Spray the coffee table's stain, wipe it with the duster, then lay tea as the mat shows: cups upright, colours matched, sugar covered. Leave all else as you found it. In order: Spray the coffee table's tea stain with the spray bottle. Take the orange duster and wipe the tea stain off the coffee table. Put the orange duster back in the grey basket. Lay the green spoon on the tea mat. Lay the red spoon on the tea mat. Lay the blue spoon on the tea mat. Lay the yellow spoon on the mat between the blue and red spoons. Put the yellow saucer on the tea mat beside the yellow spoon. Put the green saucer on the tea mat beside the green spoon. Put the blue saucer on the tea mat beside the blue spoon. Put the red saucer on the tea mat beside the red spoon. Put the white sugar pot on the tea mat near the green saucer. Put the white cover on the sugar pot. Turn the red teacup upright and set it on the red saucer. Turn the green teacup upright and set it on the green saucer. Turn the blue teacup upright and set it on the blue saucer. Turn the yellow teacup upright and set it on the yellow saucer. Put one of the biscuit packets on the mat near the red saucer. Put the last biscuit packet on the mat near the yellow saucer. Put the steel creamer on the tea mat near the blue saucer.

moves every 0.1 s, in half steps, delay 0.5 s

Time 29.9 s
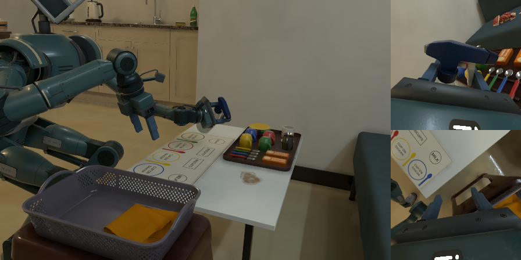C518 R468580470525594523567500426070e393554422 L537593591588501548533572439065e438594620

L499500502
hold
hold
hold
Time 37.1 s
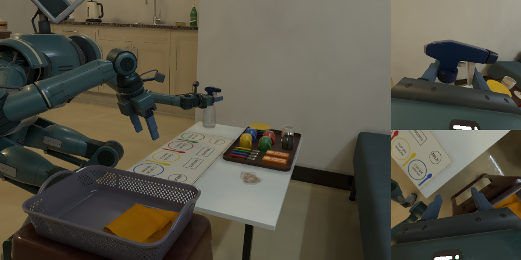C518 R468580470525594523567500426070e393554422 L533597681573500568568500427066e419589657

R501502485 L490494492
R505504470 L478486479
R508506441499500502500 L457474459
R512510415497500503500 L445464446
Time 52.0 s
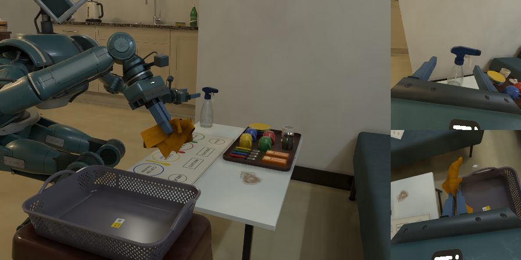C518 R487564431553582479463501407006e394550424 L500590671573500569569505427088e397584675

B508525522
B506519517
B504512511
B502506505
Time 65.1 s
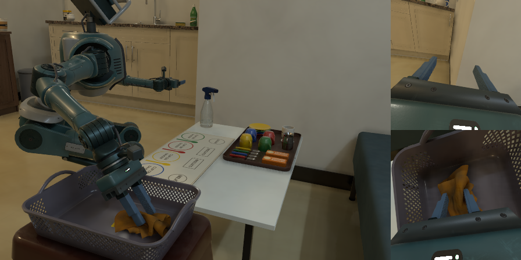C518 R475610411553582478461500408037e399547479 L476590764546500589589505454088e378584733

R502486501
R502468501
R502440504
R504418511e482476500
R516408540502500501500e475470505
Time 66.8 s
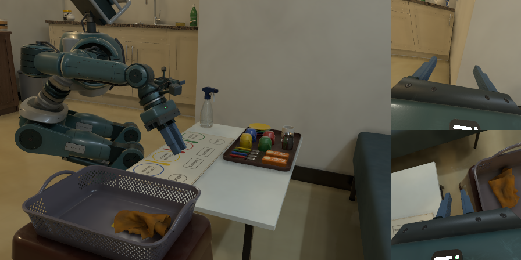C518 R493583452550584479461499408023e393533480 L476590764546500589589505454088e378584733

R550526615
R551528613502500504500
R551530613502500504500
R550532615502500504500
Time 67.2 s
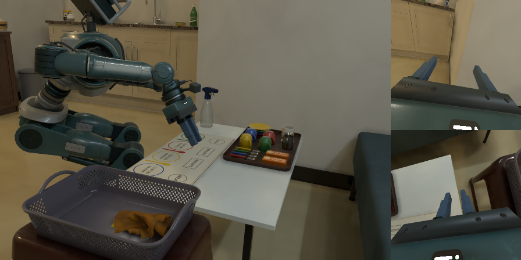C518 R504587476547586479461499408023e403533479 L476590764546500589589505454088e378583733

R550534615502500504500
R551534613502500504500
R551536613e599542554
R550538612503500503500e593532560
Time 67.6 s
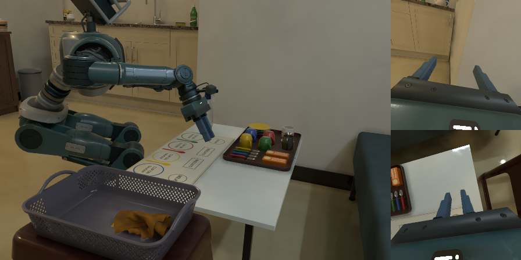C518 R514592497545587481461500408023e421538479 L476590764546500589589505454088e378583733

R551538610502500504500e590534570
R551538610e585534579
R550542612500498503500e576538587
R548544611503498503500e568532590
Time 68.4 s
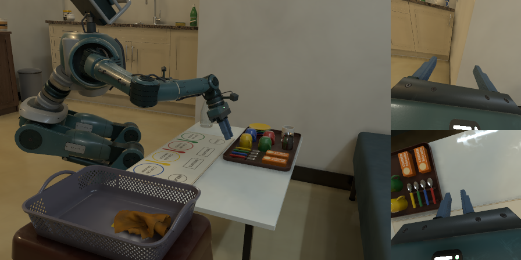C518 R537608548540590482461499408023e462556501 L476590764546500589589505454088e378584733

R537546578
R526536550
R515526526
R508514509
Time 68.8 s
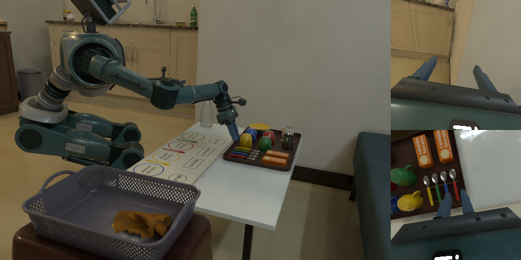C518 R547616568538591484461500408023e476562522 L476590764546500589589505454088e378584733

hold
hold
hold
hold
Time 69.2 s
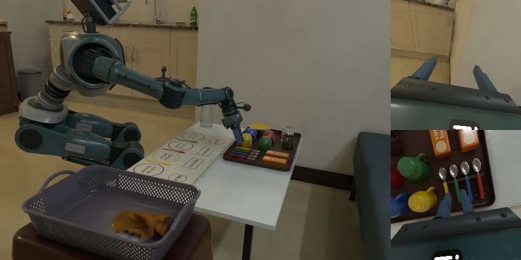C518 R555626585537591484461500408023e481567541 L476590764546500589589505454088e378584733

hold
R499506492
R498514483500498503500
R502528486
R505534494
R504532498
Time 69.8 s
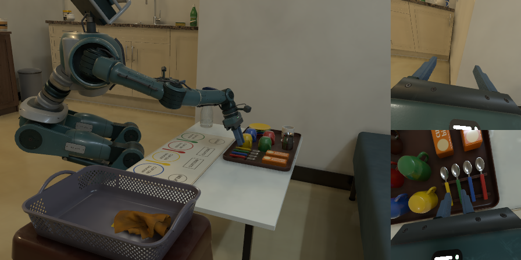C518 R555627586538591484461500408023e481567543 L476590764546500589589505454088e378584733

R505518497498500499484
R503510500
hold
hold
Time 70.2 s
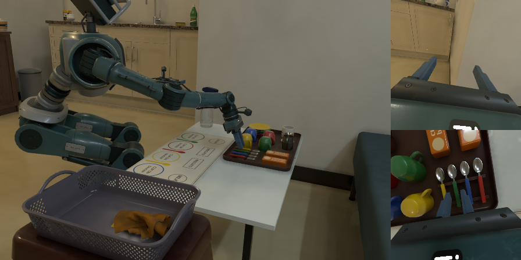C518 R555632584537592485462500408023e480568542 L476590764546500589589505454088e378584733

hold
hold
R498488499500500500497
R493474502
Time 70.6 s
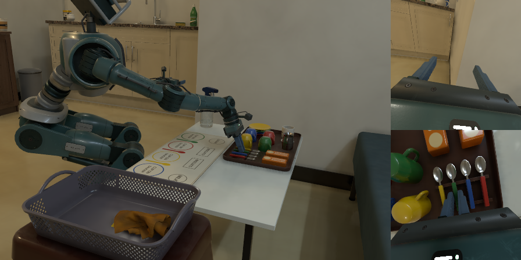C518 R556635583537591484462499408010e480570544 L476590764546500589589505454088e378584733

R469464518
R440462538
R414470553
R397476560502502501500
R389486564
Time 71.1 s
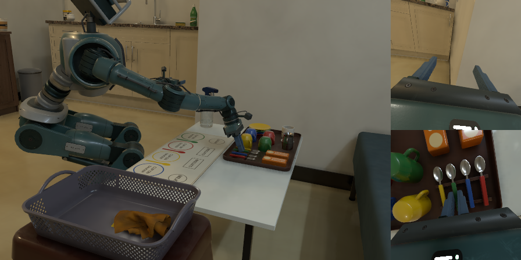C518 R556634583537591484462499407009e480570544 L476590764546500589589505454088e378584733

R392490564
R390494567
R390496567
R388502565
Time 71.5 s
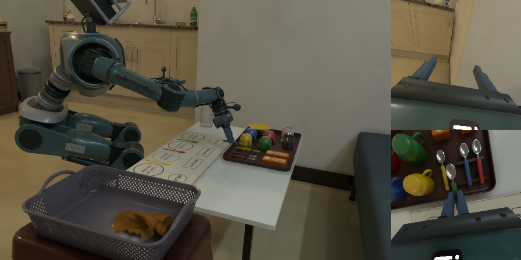C518 R542627592538591484462500407009e480569539 L476590764546500589589505454088e378584733

R392508564e502510554
R404514558e506496555
R421520548e509488552
R447524529e503494537
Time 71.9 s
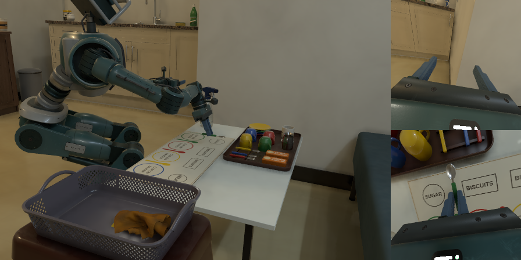C518 R522625604537591485461500408009e479572541 L476590764546500589589505454088e378584733

R472522515
R489514507
hold
hold
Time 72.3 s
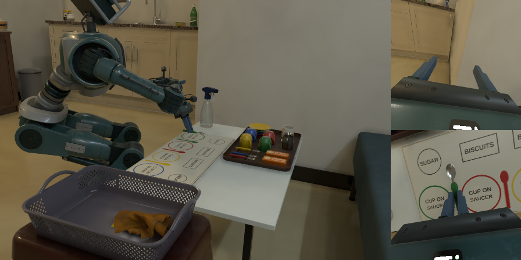C518 R498626619537591485461500408009e479574551 L476590764546500589589505454088e378584733

hold
hold
R502508501
R503518503497502500500
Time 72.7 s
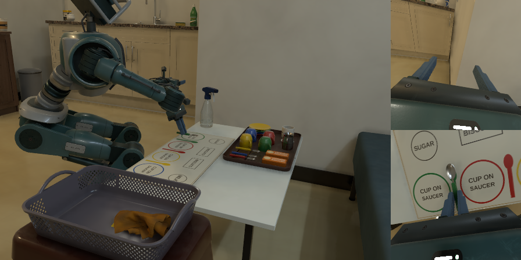C518 R492630622537592485461500408009e479574556 L476590764546500589589505454088e378583733

R503526503
R502528501498500499500
R500522500
R500512500500500500508
R500506500500500500500
hold
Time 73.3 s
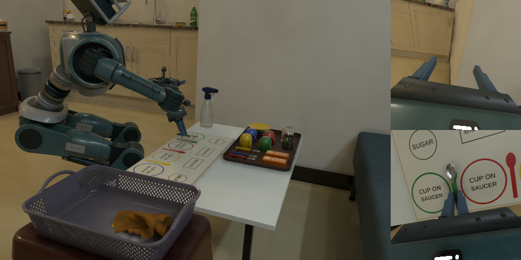C518 R492633622537592483461499408009e479575557 L476590764546500589589505454088e378584733

hold
hold
hold
R497488500
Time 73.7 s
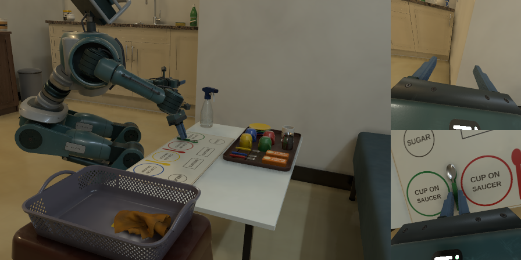C518 R492637622537591483461499408011e478576558 L476590764546500589589505454088e378583733

R498474499
R510458488
R529450472502500501500
R555456447502500504500
R576468431502500504506
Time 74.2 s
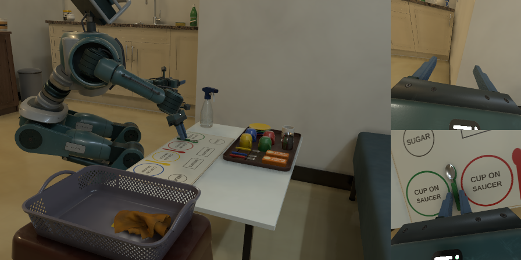C518 R492637622537591483461499408017e478577558 L476590764546500589589505454088e378583733

R585478423503500505500
R588482420503500505500
R588488420502500507500
R589490421502500507500
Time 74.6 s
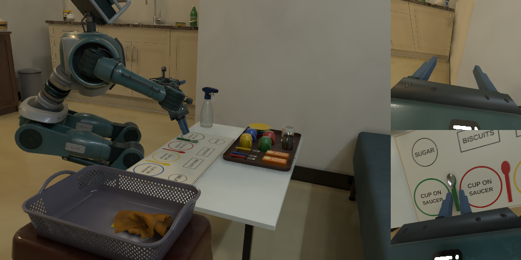C518 R496628618537592484461499408017e480573554 L476590764546500589589505454088e378583733

R589492421503500505500
R588496420503498505500
R588500420503498505500
R587506421502500504500
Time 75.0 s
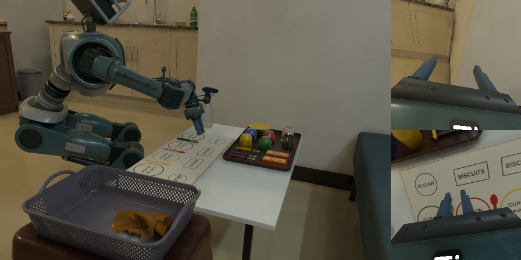C518 R512624604533593486461500408023e480567538 L476590764546500589589505454088e378583733

R576512434503500503500
R562516445502500501500
R541520464
R523520482500500500500
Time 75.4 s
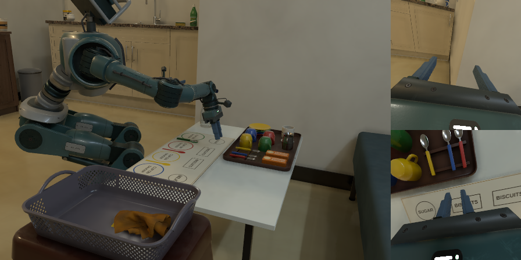C518 R533622584528595488462500408023e478563529 L476590764546500589589505454088e378583733

R508512494
hold
hold
hold
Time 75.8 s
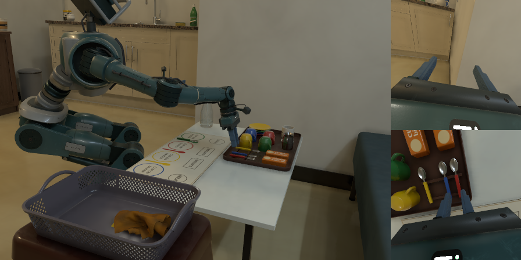C518 R548624571526596489461500408023e478562527 L476590764546500589589505454088e378583733

hold
R498512499
R498524499
R500534497
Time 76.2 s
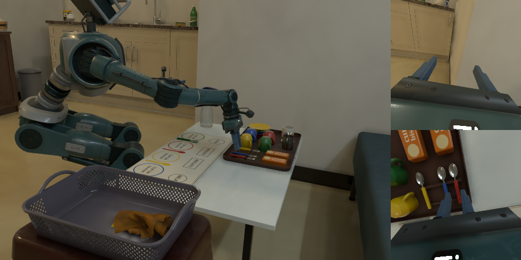C518 R549627569526596490462500408023e478563528 L476590764546500589589505454088e378583733

R501536498
R503530500
R503520500500500500484
R501510498
hold
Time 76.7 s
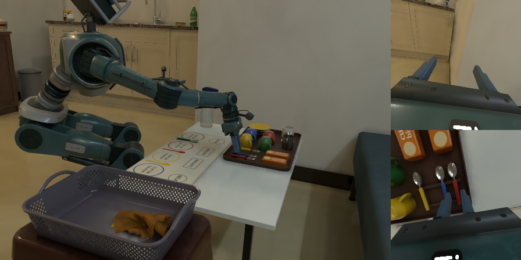C518 R549630569526596489461500408023e478564528 L476590764546500589589505454088e378583733

R500500500
hold
hold
R502500501500500500497
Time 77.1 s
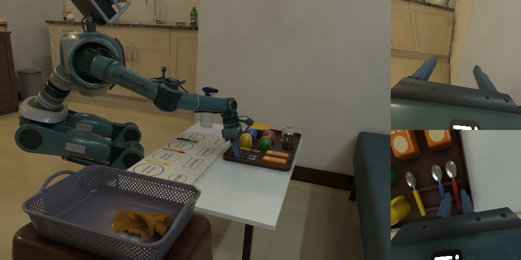C518 R550635569525596489461500408019e478566530 L476590764546500589589505454088e378583733

hold
R500500500
hold
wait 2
R500488500
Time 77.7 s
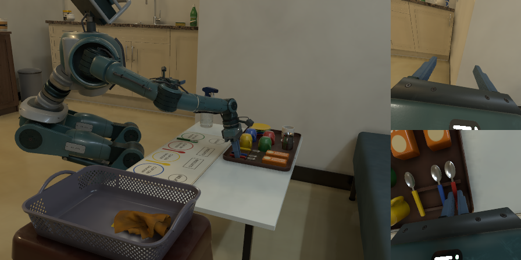C518 R550636569525596489461500408009e478567530 L476590764546500589589505454088e378583733

R494476501
R470466508
R439468517e489482460
R411474525e484484453
R393482528
R383490530
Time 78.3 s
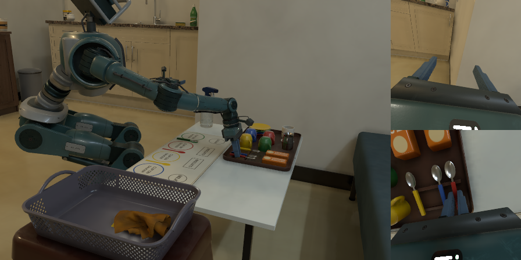C518 R550635569525596489462500408009e478566530 L476590764546500589589505454088e378583733

R383494530
R382498532
R382500532
R382504532
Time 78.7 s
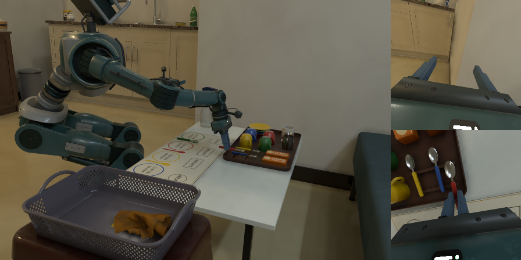C518 R538628572526596490462500408009e476563523 L476590764546500589589505454088e378584733

R383508530
R386512530e502522517
R396518528
R425526521
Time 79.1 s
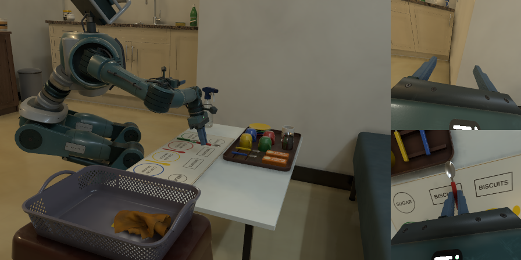C518 R511627580526596490462500408009e472564516 L476590764546500589589505454088e378584733

R453532513
R479532506
R493528502
R497520500
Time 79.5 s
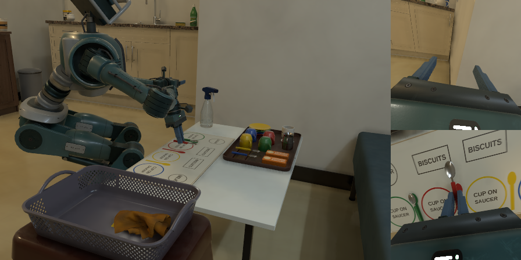C518 R487628586526596490462500408009e471568517 L476590764546500589589505454088e378584733

R500512500499500502508
hold
hold
hold
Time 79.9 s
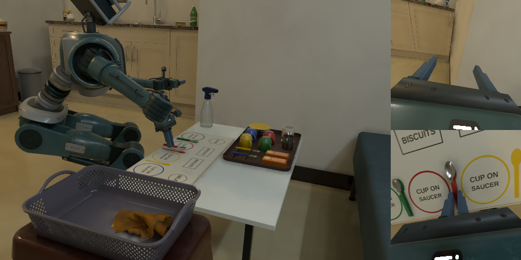C518 R478635588526596489461500408009e470574520 L476590764546500589589505454088e378584733

hold
hold
R500486500
R502472501
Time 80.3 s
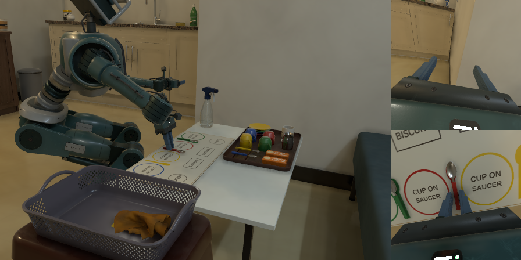C518 R478637589525596489461499408017e470575521 L476590764546500589589505454088e378584733

R523456498500500497500
R553448492499500494500
R590454486496500492500e514458493
R615466481495500488506
R628476481495500488500
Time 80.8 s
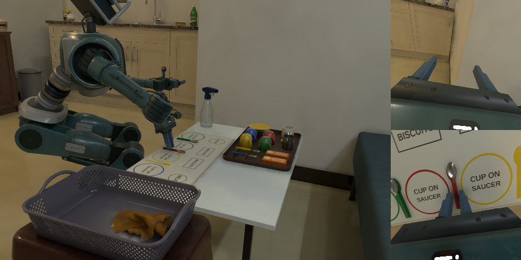C518 R478635589525596489461500408017e470575521 L476590764546500589589505454088e378584733

R629482480494500485500
R632486480494500485500
R632490480494500485500
R632496480494500485500e516486524
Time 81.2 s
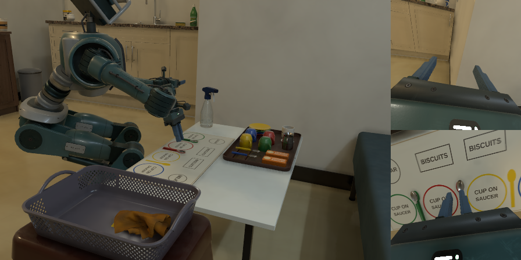C518 R492626587530595487461500408017e472569519 L476590764546500589589505454088e378584733

R628502481494500485500e517490530
R613510483496500486500e516498534
R592516486496498489500
R563520490498498493500
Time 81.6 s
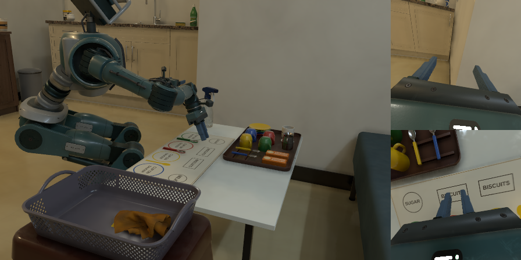C518 R519622582538591483461500408023e474564520 L476590764546500589589505454088e378584733

R535522495
R513516497500500497500
R503506500
hold
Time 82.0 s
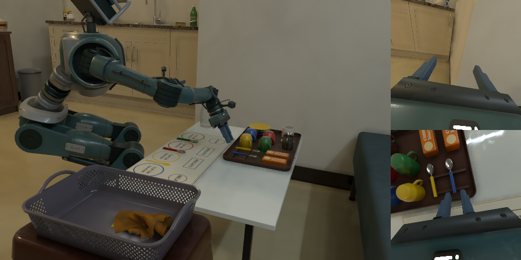C518 R544623578546586480461500408023e478562527 L476590764546500589589505454088e378584733

hold
hold
R502508501
R503516500
